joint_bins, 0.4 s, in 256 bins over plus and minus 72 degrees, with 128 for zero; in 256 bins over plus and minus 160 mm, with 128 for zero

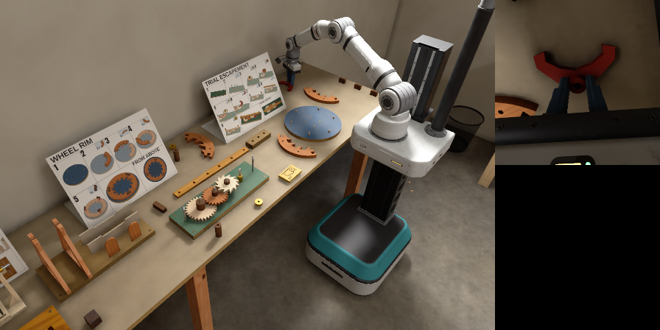R joints 105 63 63 0 54 94, -120 -673 3, 0 0 -100, -32 -95 0, 23. Torso joints 563. Base. Camera 1434 484 1113, -53 -51 -67, -69 72 0

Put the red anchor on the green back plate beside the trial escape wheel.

128 124 129 128 131 128 0 128 128 128 128
